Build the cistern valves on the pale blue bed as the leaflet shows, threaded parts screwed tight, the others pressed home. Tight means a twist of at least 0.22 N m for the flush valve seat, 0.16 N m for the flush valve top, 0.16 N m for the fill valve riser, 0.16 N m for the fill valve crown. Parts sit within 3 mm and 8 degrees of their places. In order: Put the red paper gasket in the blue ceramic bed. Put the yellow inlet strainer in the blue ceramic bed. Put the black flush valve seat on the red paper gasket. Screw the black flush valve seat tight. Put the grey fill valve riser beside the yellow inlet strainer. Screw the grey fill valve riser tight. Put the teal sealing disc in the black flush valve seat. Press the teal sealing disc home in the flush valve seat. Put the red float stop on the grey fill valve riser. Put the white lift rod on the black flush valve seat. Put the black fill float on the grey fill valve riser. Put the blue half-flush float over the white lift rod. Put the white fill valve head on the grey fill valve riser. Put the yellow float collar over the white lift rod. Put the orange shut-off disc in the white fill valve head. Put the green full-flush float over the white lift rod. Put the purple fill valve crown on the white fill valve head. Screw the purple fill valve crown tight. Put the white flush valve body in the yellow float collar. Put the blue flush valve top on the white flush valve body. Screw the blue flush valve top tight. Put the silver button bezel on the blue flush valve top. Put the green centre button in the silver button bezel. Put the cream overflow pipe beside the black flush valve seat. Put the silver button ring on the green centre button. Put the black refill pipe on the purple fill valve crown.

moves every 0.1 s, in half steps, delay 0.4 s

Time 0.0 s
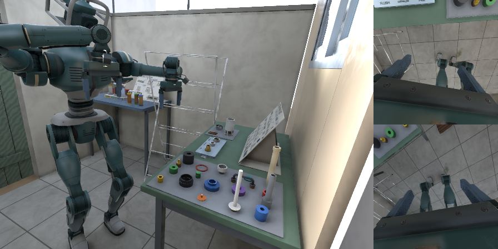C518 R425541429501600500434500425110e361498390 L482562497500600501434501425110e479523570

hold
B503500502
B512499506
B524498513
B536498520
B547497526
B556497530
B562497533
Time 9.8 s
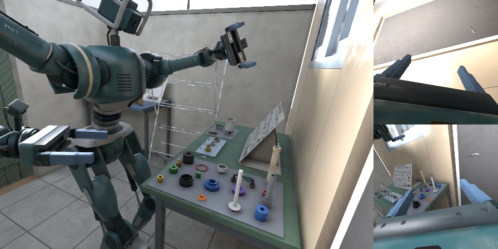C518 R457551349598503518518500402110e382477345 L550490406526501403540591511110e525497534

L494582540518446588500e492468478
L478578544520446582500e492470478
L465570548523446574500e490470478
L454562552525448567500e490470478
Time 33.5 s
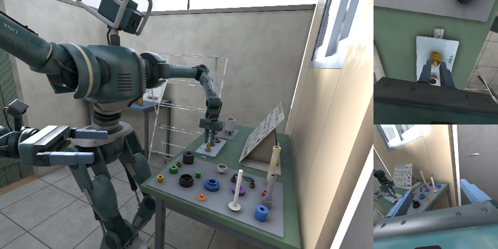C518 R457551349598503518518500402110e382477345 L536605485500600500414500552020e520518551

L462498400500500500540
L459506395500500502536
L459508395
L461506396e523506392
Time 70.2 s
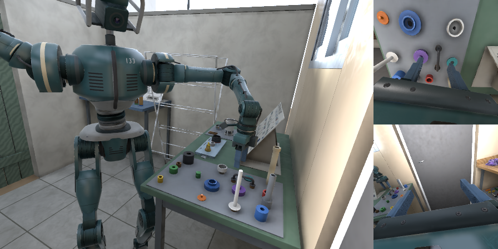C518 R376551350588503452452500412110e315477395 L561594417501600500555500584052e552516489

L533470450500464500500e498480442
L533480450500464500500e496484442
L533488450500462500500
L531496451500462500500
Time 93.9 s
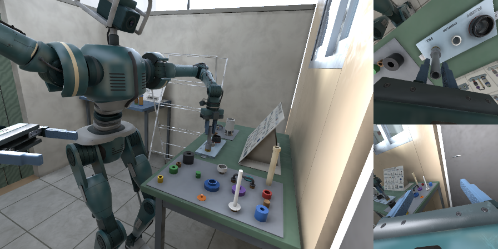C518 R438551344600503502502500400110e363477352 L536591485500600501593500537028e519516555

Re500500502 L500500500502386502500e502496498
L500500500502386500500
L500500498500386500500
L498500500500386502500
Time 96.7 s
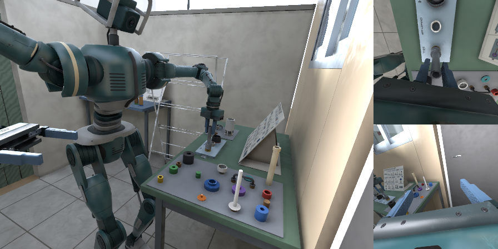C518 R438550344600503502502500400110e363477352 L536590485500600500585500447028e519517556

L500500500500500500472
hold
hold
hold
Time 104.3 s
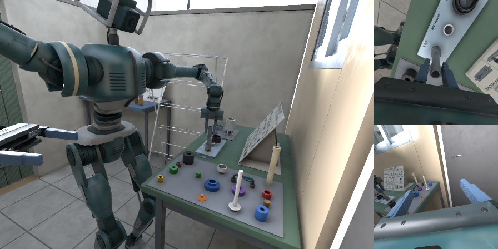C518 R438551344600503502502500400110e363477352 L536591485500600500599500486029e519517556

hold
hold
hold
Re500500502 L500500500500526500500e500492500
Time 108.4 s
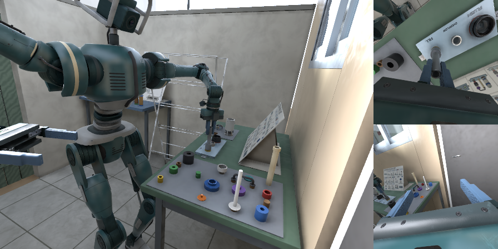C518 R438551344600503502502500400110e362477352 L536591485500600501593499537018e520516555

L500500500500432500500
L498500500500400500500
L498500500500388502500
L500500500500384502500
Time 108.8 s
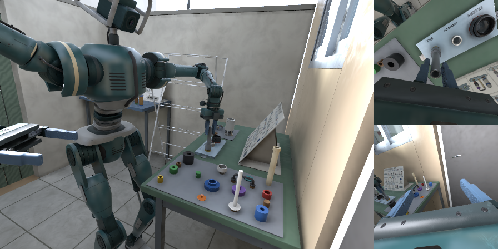C518 R438551344600503502502500400110e362477352 L536591485500600500592500539028e519516555

L502500500502384502500
Re500500502 L500500500502386502500e503494496
L500500500502386502500
L500500500500386500500
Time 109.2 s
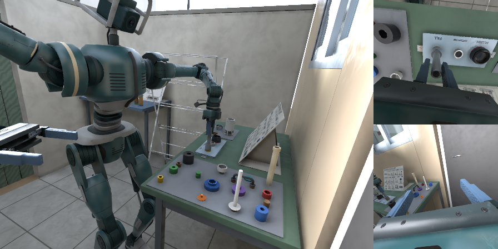C518 R438551344600503502502500400110e362477352 L536591485500600499545500589028e519516555

L500500500500386502500
L500500500500386502500
L500500500502386502500
L500502500502386502500e501498496
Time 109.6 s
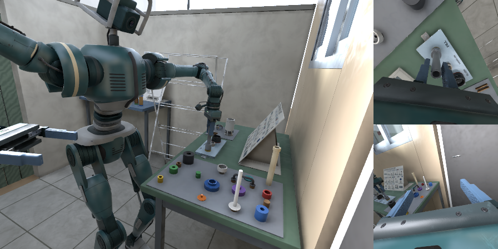C518 R438551344600503502502500400110e362477353 L536591485500600500465500594028e519516555

L500500500500386502500
L500498500500386502500
L500500502502386502500
L500500500502386502500
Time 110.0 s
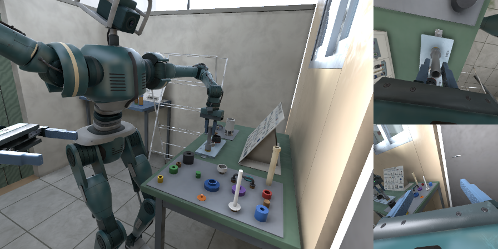C518 R438551344600503502502500400110e362477353 L536591485500600500408500538028e519517556

Re500500502 L500500498500386502500e502496498
Re506498499 L500500500500384502500
L500500500502384502500
L500500500502386502500
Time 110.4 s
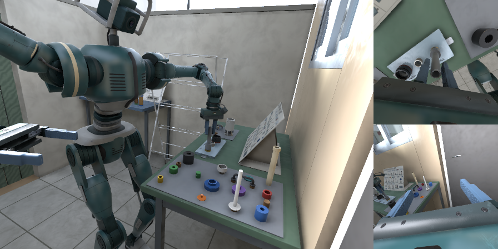C518 R438551344600503502502500400110e362477353 L536591485500600500409500458028e519517556

L500500500500386500500
L500500500500386500500
L500500500500386502500
L500500500500386502500e500498498
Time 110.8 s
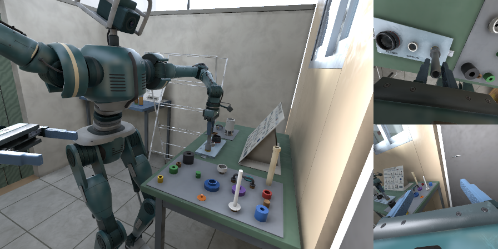C518 R438551344600503502502500400110e363477353 L536591485499600500469500405028e519516555

L500500500500386502500
L500500500500386502500
L500500500502386502500
L500500500502410502500
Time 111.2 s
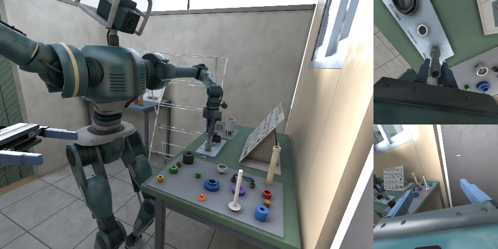C518 R438551344600503502502500400110e363477353 L536591485500600500549500413028e519517556

L500500498500454500500
hold
hold
L500500500500500500472
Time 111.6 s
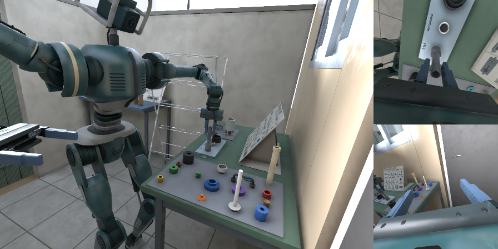C518 R438551344600503502502500400110e363477352 L536591485500600500597500475028e519517556

hold
hold
hold
L500500500500526500500
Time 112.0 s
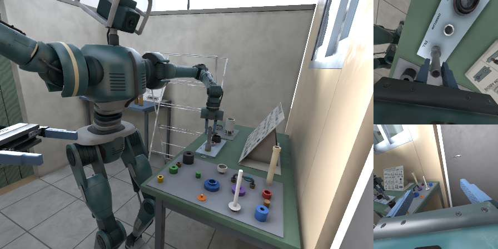C518 R438551344600503502502500400110e363477352 L536591485500600500599500486027e519517556

Re500500502 L500500500500568500500e500492498
L500500500500600498500
L500500500498612498500
L502500500498614498500
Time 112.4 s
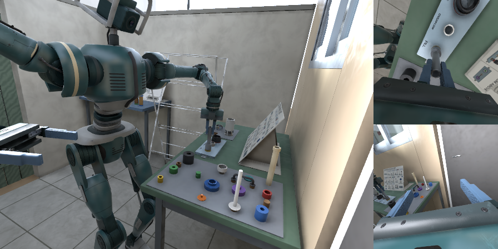C518 R438551344600503502502500400110e363477352 L536591485500600500599500485019e519517556

L502500500498614498500
L502500500498612498500
L502500498498612498500e498496500
L502500498496614497500
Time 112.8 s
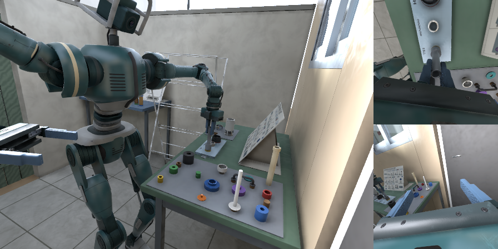C518 R438551344600503502502500400110e363477353 L536591485499600500565501424019e519517555

L502500498496614497500
L502500498496614497500
Re500500502 L503500496495614497500e497496504
L501500496495614497500
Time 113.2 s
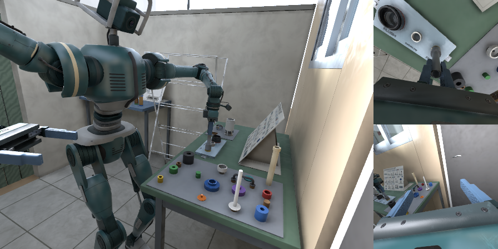C518 R438551344600503502502500400110e363477353 L535591485499600501490501400019e520517555

L501500496496614499500
L501500496496614499500
L501500496496612499500
L501500496496612499500e498496500
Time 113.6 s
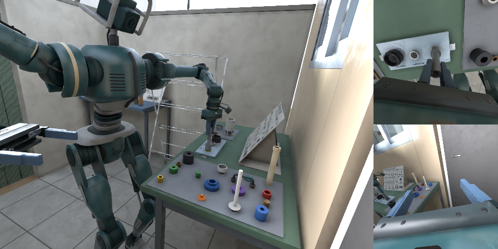C518 R438551344600503502502500400110e363477353 L536591485500600501421501439019e520516555

L498500498498614500500
L499500496498614500500
L498500498498614500500
L498500498496614499500
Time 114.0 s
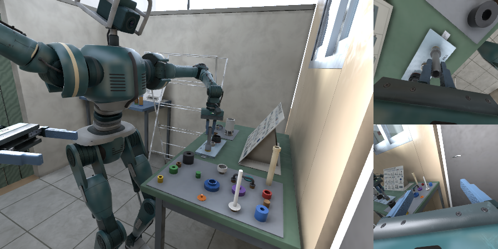C518 R438551344600503502502500400110e363477353 L536591485500600501401500516019e519517555

Re500500502 L498500498496614499500e498496502
L498500498498604500500
L498500498498586500500
L498500498496568499500
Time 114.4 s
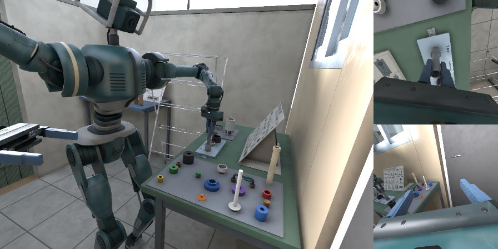C518 R438551344600503502502500400110e363477352 L536591485500600501444499583019e520516555

L498500498496552499500
L500500498498534500500
L500500498498516500500
hold
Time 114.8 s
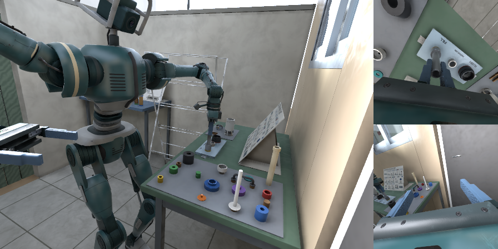C518 R438551344600503502502500400110e363477353 L536591485499600501509499600019e520516555

hold
L500500498496534499500
L500500498496564497500
L500500498496552499500
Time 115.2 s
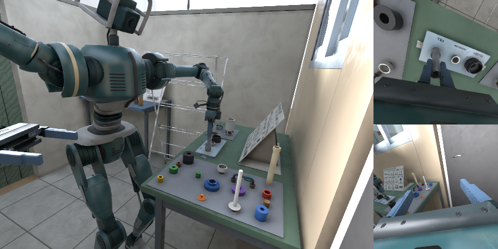C518 R438551344600503502502500400110e363477353 L536591485499600501530499595018e520516555

hold
hold
L500500498498502500500
hold
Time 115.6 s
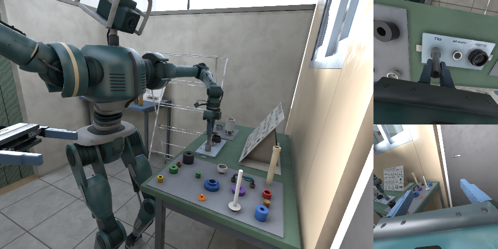C518 R438551344600503502502500400110e363477353 L536591485500600501554499584018e520516555

hold
L500500498498518500500
L500500498498530500500
L500500498498524500500
L500500498498512500500
hold
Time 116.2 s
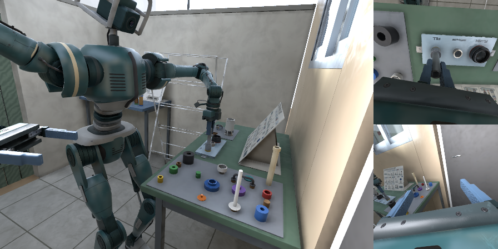C518 R438551344600503502502500400110e363477353 L536591485500600501558499582018e520516555

hold
L498500498498504502513
L498498500
hold
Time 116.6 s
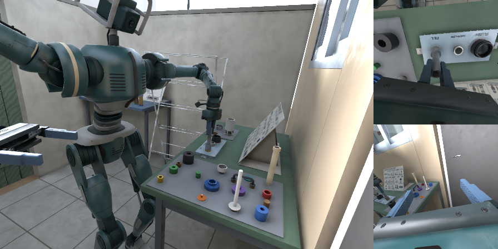C518 R438551344600503502502500400110e363477353 L536591485500600501567499574018e520516555

hold
hold
hold
L500472500
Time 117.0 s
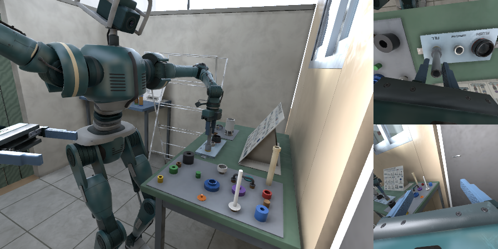C518 R438551344600503502502500400110e363477353 L536591485500600500568500573031e520516555

L502442500
L505418497500494498500e493482505
L506416491500484500520e501478496
L512440484500474500500e509478486
L515472479502466502500
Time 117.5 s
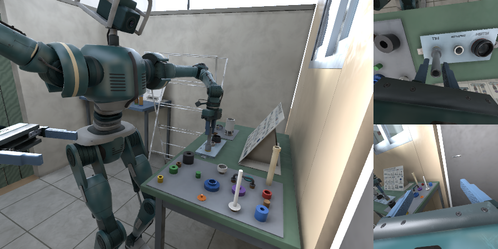C518 R438551344600503502502500400110e363477353 L536589485499600500568500573031e519516556

L518492475502462502500
L518498473500460500500
L518504473500460500500
L518506475500460500500
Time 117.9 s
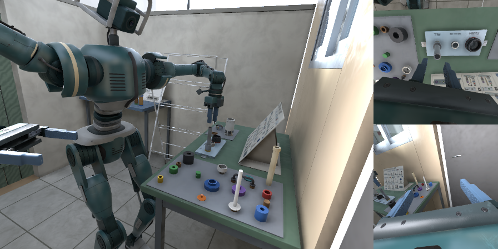C518 R438551344600503502502500400110e363477353 L537574483500600499560500580043e519512556

L519506475500460500500
L519506475500460500500
L518508475500460500500
L518508475500460500500
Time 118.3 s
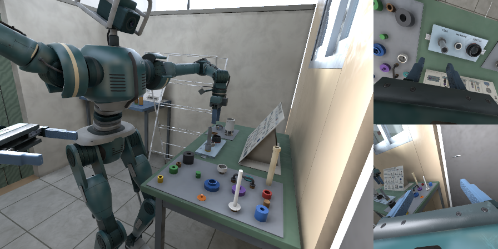C518 R438551344600503502502500400110e363477353 L541573478500600500536500593051e523510550

L518508473500460500500
L518508473500462500500
L518506475500462500500e514492470
L518508475500460502500e511488476
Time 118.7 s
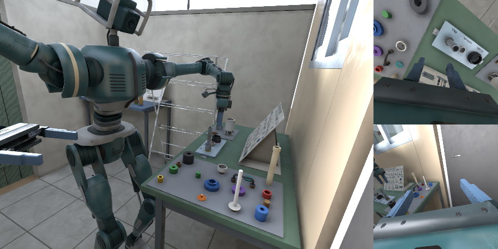C518 R438551344600503502502500400110e363477353 L545574473500600500507500600051e527509545

L518508475500460502500
L518508475500460500500
L518506475500462500500
L518508475500462500500
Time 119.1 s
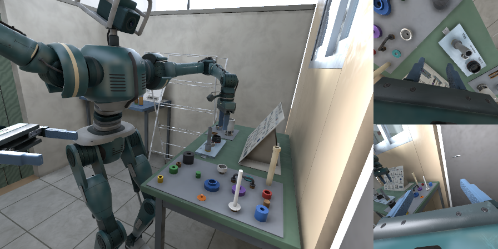C518 R438551344600503502502500400110e363477353 L549576467500600500479500598051e530508539

L518508475500460500500
L518508475500460500500
L518508475500460500500
L519508475500460500500
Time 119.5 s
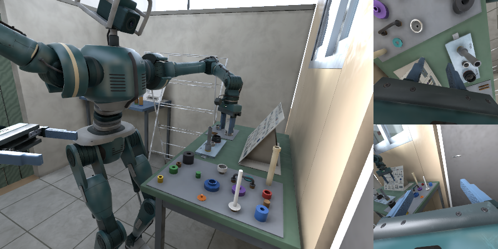C518 R438551344600503502502500400110e363477353 L552577462500600500451500587051e532507533

L520508474500462500500
L518508475500462500500e506494471
L518508475500460500500
L518506475500460500500
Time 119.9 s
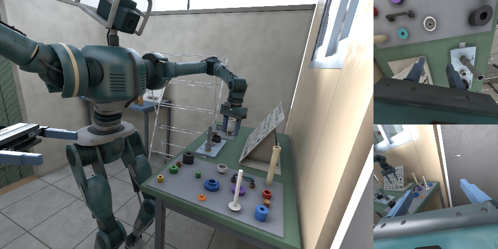C518 R438551344600503502502500400110e363477353 L556579457500600500428500570051e535507527

L518508475500460502500
L518508475500460500500
L518508475500462500500
L518508475500462500500
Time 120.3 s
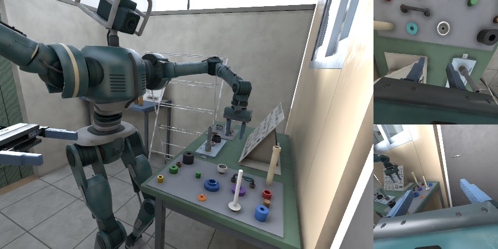C518 R438551344600503502502500400110e363477353 L560581452500600500411500547051e536507520

L518508475500460500500
L520508474500460500500e503500466
L520508474500460500500e503502466
L518508475500462500500e503504466
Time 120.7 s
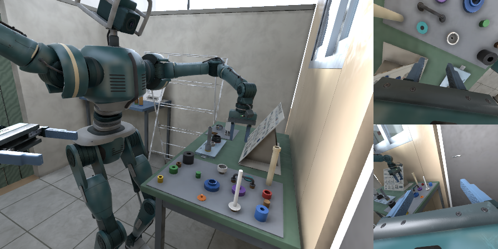C518 R438551344600503502502500400110e363477353 L564582447500600500402500519051e537508514

L518508475500462502500e501506467
L518508475500460500500
L518510475500460500500
L518510475500460500500
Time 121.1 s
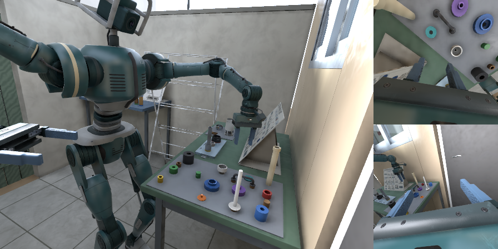C518 R438551344600503502502500400110e363477353 L568584441500600500400500490051e538508507

L519516475500460500500
L517526477500462500500
L512558482500472500500
L509584488500482500500e497544467
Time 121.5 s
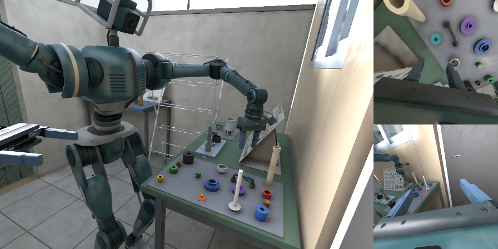C518 R438551344600503502502500400110e363477353 L571586436500600500407500463051e538510500

L505588495e496544471
L502570498
L500540500
L500514500
